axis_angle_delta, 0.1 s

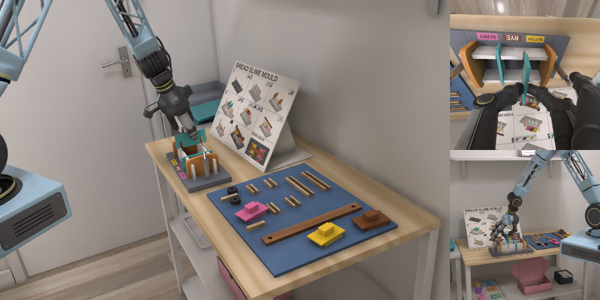R 719 19 123, 33 -10 -94, 53 84 10, 0, tips 0 -12 175, 30 95 176, 0 10 177, -30 95 176. Camera -215 -858 633, 71 57 -42, 58 -81 -11

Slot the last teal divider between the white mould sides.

position: 0.0 0.0 0.0; rotation: 0.57 -0.82 -0.03 0.2; thumb: 0.0 2.2 -1.2; index: 0.0 0.0 0.0; middle: 0.0 -3.5 -2.1; ring: 0.0 0.0 0.0
